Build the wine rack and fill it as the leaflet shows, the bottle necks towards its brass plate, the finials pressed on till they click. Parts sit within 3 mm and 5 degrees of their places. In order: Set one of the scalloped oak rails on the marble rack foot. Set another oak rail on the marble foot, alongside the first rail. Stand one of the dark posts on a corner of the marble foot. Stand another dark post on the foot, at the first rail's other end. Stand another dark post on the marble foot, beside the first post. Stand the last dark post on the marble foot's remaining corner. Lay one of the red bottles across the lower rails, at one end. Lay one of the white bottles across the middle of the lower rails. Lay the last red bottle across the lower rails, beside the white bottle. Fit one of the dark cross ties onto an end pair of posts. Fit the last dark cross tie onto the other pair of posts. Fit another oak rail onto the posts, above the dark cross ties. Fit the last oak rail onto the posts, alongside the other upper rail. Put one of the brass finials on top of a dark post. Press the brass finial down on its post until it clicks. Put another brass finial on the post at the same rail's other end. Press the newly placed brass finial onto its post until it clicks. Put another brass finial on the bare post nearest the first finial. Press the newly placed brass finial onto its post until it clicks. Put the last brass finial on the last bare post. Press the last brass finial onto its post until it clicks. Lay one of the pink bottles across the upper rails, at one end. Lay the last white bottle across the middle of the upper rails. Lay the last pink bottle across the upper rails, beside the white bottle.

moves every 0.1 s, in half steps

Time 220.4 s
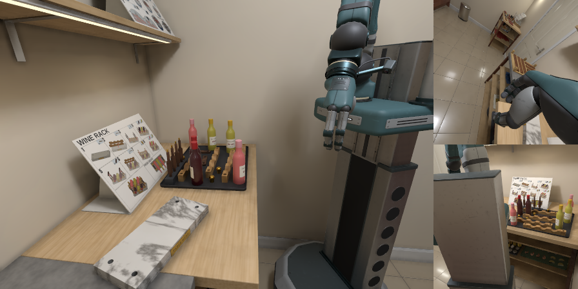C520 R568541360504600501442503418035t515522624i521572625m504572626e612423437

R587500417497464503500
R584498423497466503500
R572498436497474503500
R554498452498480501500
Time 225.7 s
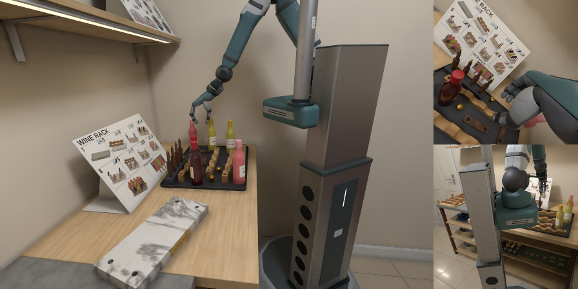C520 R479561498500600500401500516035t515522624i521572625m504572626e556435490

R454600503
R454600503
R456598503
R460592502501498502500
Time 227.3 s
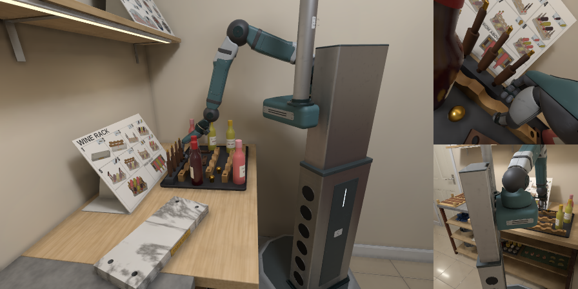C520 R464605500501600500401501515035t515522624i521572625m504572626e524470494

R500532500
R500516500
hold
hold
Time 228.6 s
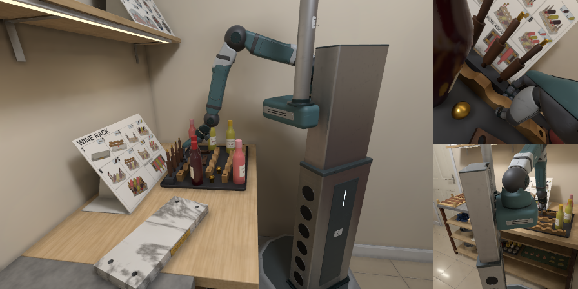C520 R464609500500600500401500515018t516533623i520566624m504566624e523474494

Rt502522492i501483495m501490497
Rm500491497
Rt501523491
R502496500t502529487i499480492m500489496
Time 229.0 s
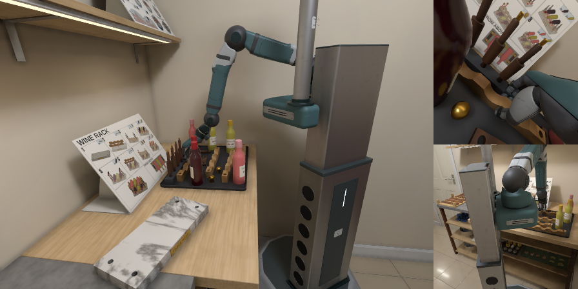C520 R464609500500600500401500515018t516532623i521565625m504565625e523474495

R500472500t503532484i499477491m501488495
R500442498t503534483i499476490
R500420498t502530486i499479492
R500410498t502526489i498481493m500490496
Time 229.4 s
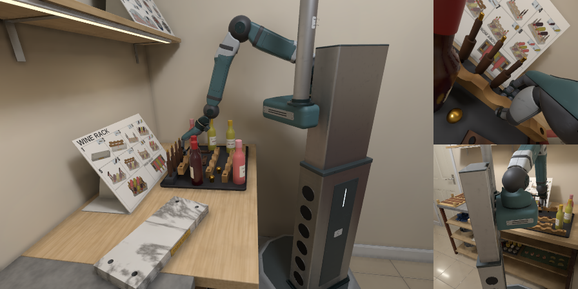C520 R464597500500600500401500515018t516532623i522565625m505565625e527465494

R500406500500500500500t502530486i497479492m500488495
R500406500t503534484i498477491m500487495
R501402502500502500500
R502398509498504500500i500476490
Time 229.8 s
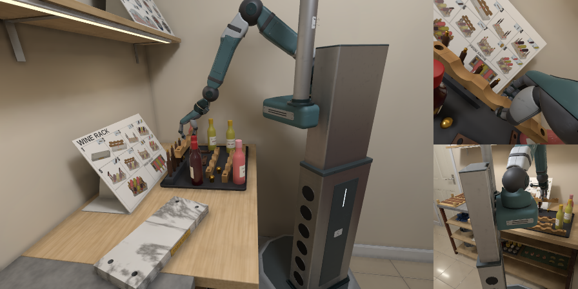C520 R464577500500600500401500516018t516532623i522565625m504565625e537450492

R508398525496512501500
R513404545491520502500
R519424563489528503500t504533484i496478491
R520442573486534505500
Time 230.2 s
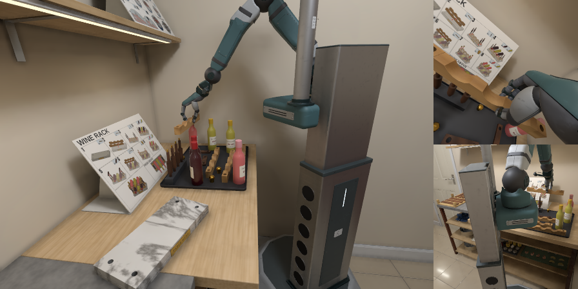C520 R467558510497600494405499532018t515532623i524564625m505566625e550439494

R523460578486536505500
R523468580488536505500t505532485i497479491
R525470581488536505500
R525470581488536507500
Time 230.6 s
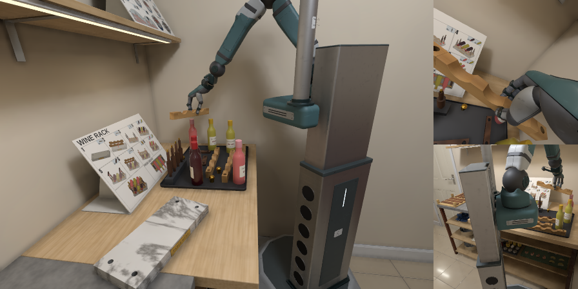C520 R472551526490599486417499556018t515532623i522564625m504566625e557435498

R525470579488536507500
R525472579488534507500
R521474570490530506500
R519480556493524504500
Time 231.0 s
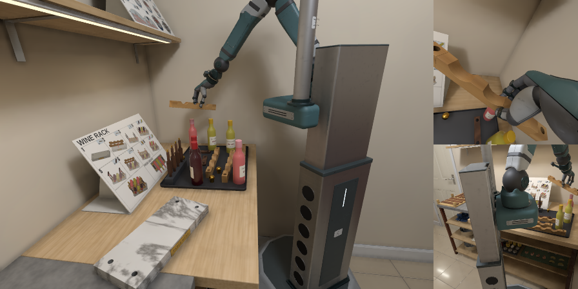C520 R476546540481596481432501574018t515532623i522564625m504566625e562433502

R512488534497514503500
hold
R501498502
hold
hold
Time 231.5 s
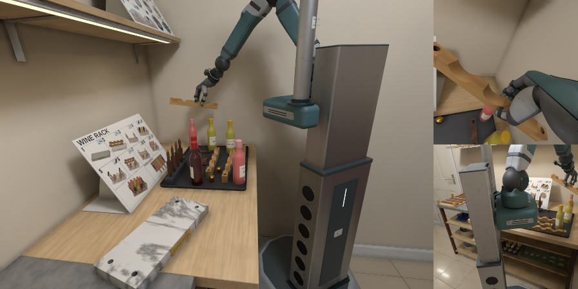C520 R477545543479596481435501576018t515532623i522564625m504565625e564433503

B495500500
B486500500
B476500500
B466500500
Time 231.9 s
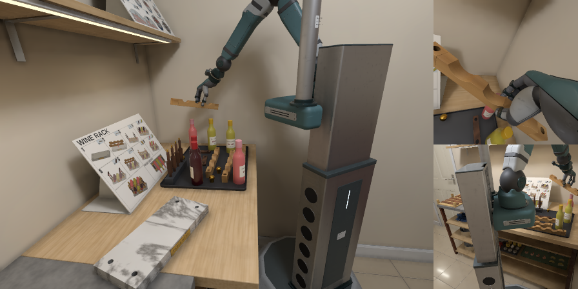C520 R479545538480596481435501576018t515532623i522564625m504565625e566433498

B457500500
Rt506532485 B450500499
B443500500
B437500500
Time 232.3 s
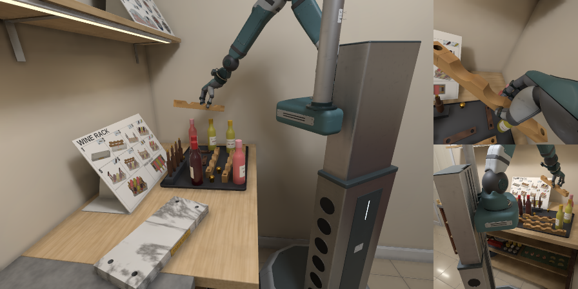C520 R487545520480596481435501576018t517532623i522564625m504565625e574433479

B433500500
B430500500
B429500500
B429500500
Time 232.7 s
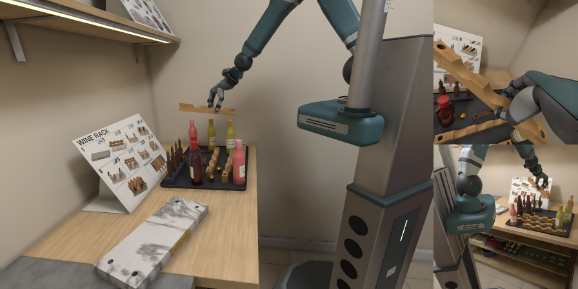C520 R499545493480596481435501576018t517532623i522564625m504565625e585433453

Rt503531486m500489495 B432500500
B435500500
B440500500
B446500500
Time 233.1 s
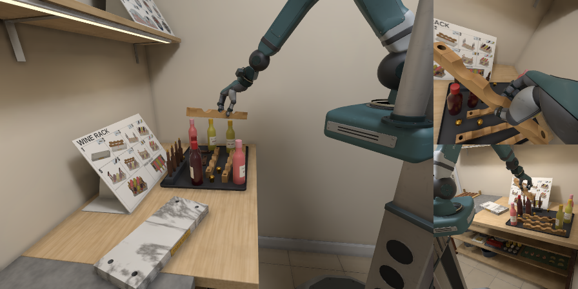C520 R509545467480596481435501576018t517532623i522564625m504564624e596433427

B454500500
B462500500
B471500500
B481500500
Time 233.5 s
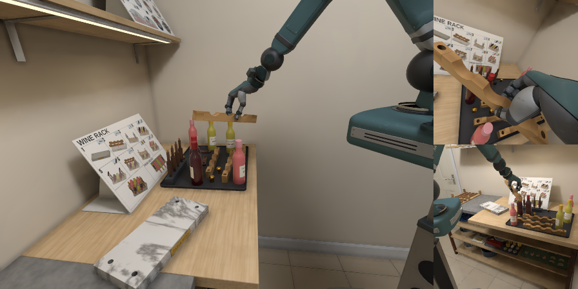C520 R516545452479596481435501576018t517532623i522564625m504564624e603433412

B491500500
hold
hold
hold
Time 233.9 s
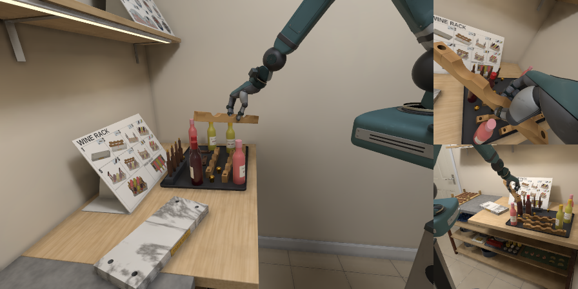C520 R517545450480596481435501576018t517532623i522564625m504564624e604433410

hold
hold
hold
R500500500500500500500
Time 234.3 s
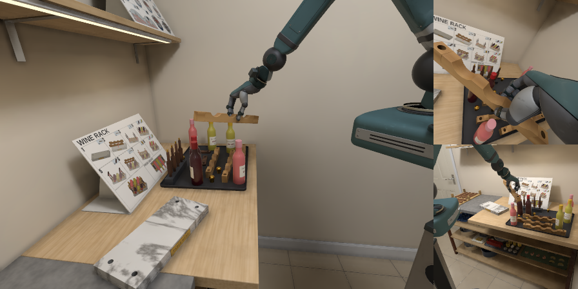C520 R517545450480596481435501576018t517532623i522564625m504564624e604433410

B500500504
B500500512
R500498500 B500500524
R500498498t502532485m501489495 B500500535
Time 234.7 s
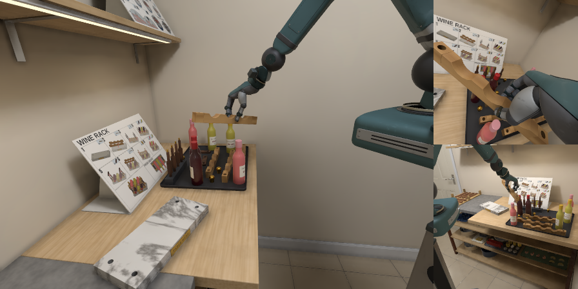C520 R514545446480596481433501574018t517532623i522564625m504564624e602433409

R499498498 B500500545
B500500553
B500500561
R500498498 B500500569
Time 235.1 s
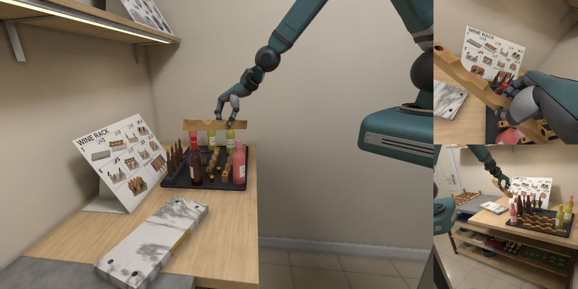C520 R505545425483596478422501563018t516532623i522564625m505565624e598433402

B500500574
B500500578
R500500498 B500500581
B500500582
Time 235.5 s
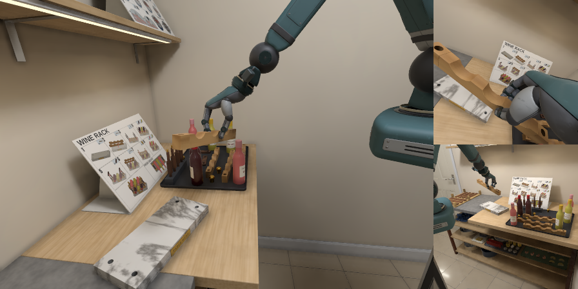C520 R498545392489596475410501544018t516532623i522564625m505565624e593433390

B500500582
B500500580
B500500577
B500500573
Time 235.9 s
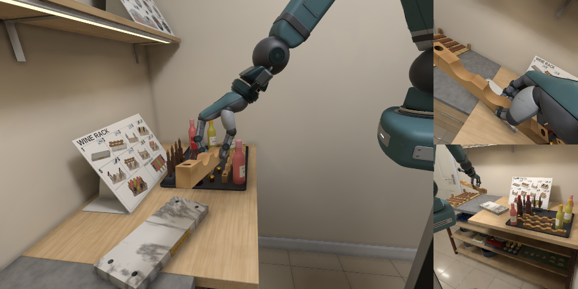C520 R498545357495596473402501521018t516532623i522564625m505565624e591433377

B500500567
B500500559
B500500550
R500498502 B500500541
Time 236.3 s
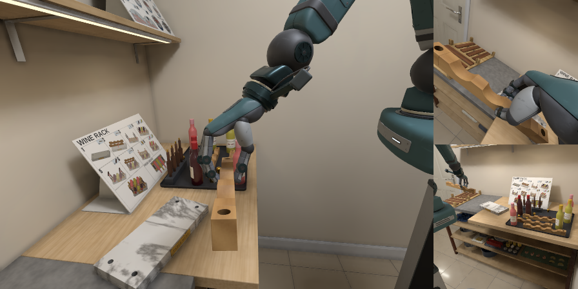C520 R504545331500596472400501504018t516532623i522564625m505565624e592433368

B500500531
B500500520
B500500510
R501500502
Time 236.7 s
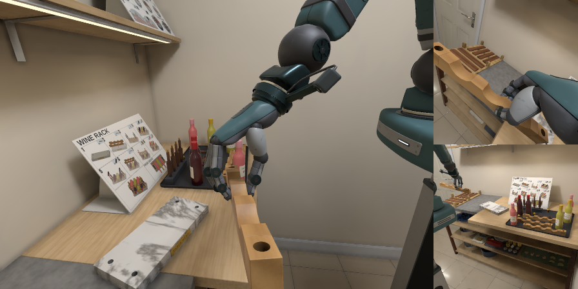C520 R507545322502596472400501497018t516532623i522564625m505565624e593433364

hold
R500498500
hold
hold
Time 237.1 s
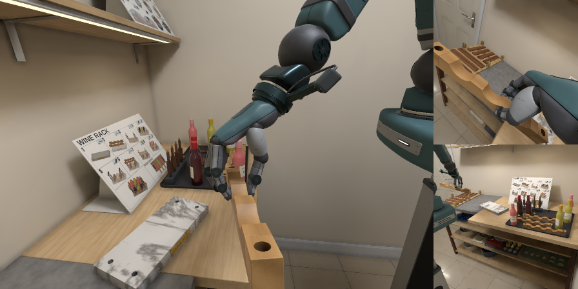C520 R507545322502596472400501497018t516532623i522564625m505565624e593433364

R482510520500506500500
R464520542498512500500
R449530561498518501500
R440536573498520501500
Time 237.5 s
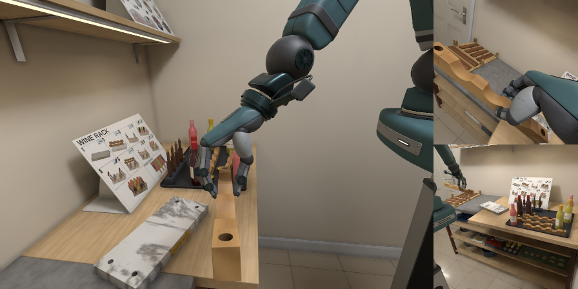C520 R501549330499596472400501505018t516532623i522564625m505565624e588435366

R436536579498520501500
R436536581498520501500t504533485i498478491m500488495
R436538581498520501500
R436538581498518501500
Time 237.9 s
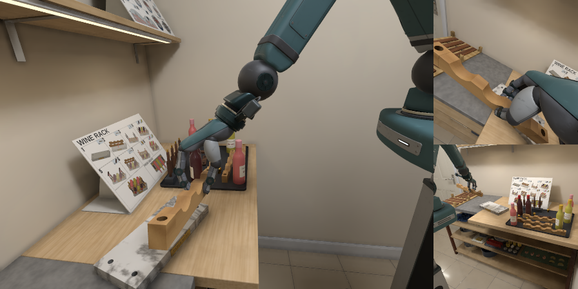C520 R487557345495595470402501519018t516532623i522564625m504565624e577442370

R436538581498518501500
R436538581497518503500
R436538581497518503500
R437536583500516502500
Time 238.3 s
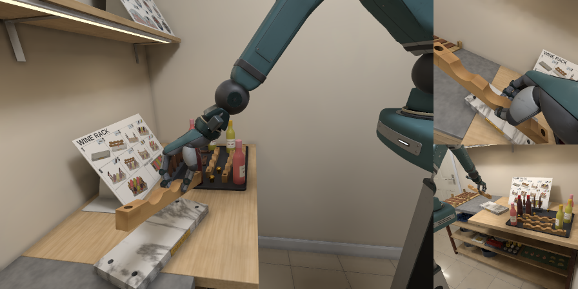C520 R473565361490595470405500532018t516532623i522564625m504565624e567451375

R437536583500516502500
R436538581497516503500
R436538579497516503500
R439542577499514504500
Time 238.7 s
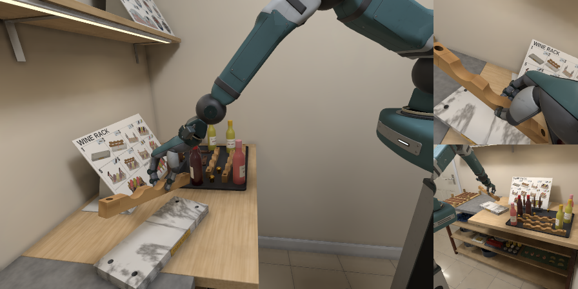C520 R460573378486594470410500543018t516532623i522564625m504565624e558463382

R448554565500510502500
R463568548500508502500
R481566526
R493552511
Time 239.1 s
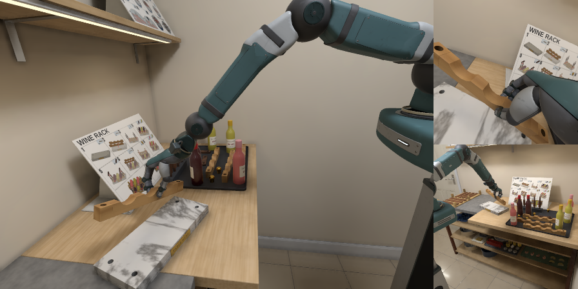C520 R452586388484594471412500548018t516532623i522564625m504565624e552477387

R501526504
R501508502
hold
hold
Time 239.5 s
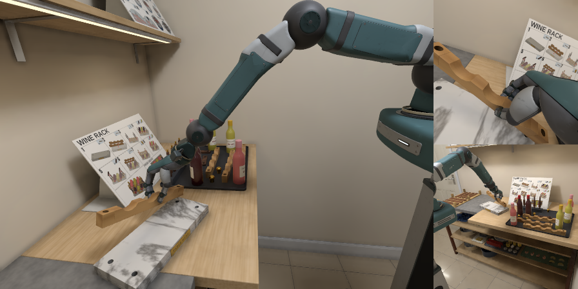C520 R452589388483594471412499548018t516532623i522564625m504565624e551480387

hold
hold
R500498498
hold
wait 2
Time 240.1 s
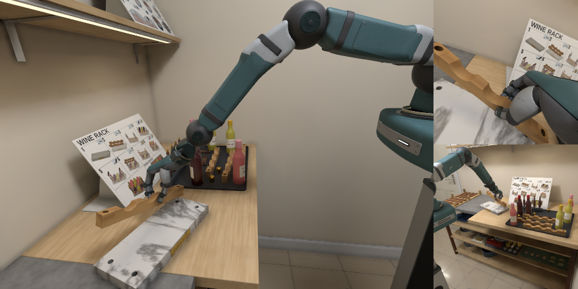C520 R452589388483594471412499548018t516532623i522564625m504565624e551480387

R497516497502496499500
R493536494503494495500
R494546492
R496542493500498500500
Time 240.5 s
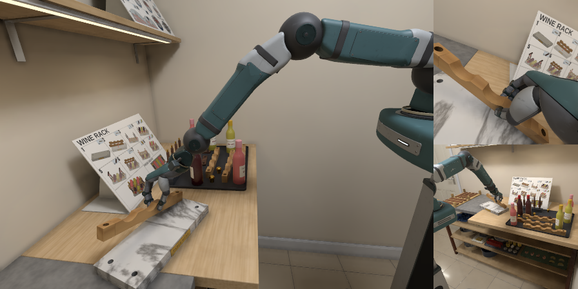C520 R450597387486595472411500546018t516532623i522564625m504565624e549486387

R498540493
R498536493
R498526493t504533484i497477490
Rt503527488i497481493m501491497
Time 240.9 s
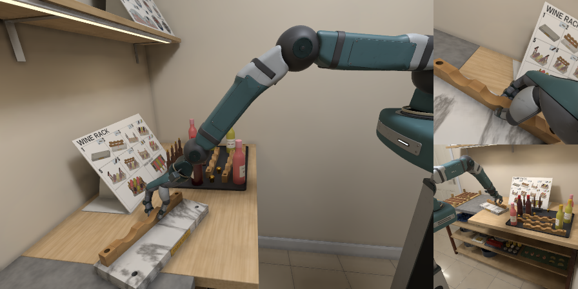C520 R450603386486595472411500545018t516532623i519564625m504564624e548492386

Rt503525489i499484494
Rt504529487i501482494m501490497
R500498498t504530486i501481493
R500488498t504532485i500480492m500490496
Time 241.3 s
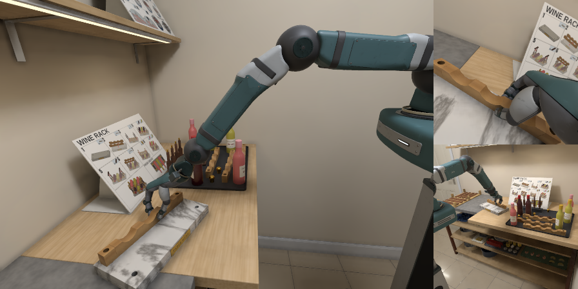C520 R450603386486595472411500545018t516532623i519565625m505565624e548492386

R500476500t503530487i501480493
R500468500t502524491i500485495m500492497
R500470500
R500480498t503527488i500482493m500490496
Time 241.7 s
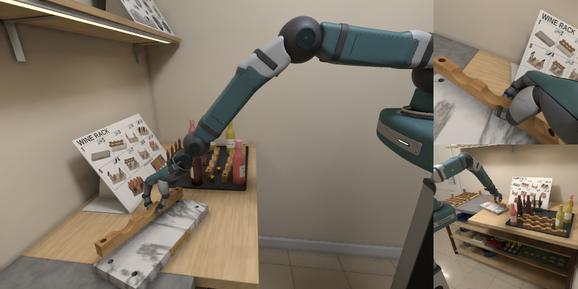C520 R450597386486595472411500545018t516532623i519565625m505565624e549488386

Rt503531486i501480492m500489496
Rt504534483i501477491m500488495
hold
R500502500
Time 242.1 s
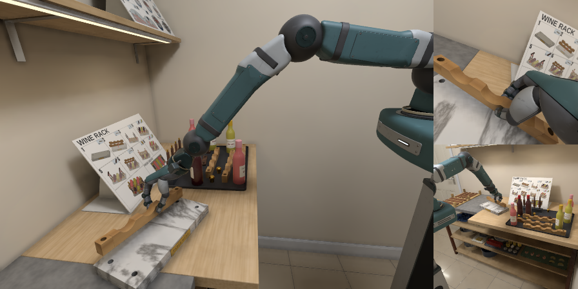C520 R450597386486595472411500545017t516532623i520565625m505565624e549487386

R498514500504496499500
R498528500506492500500
R499532498506492501500
R500524498
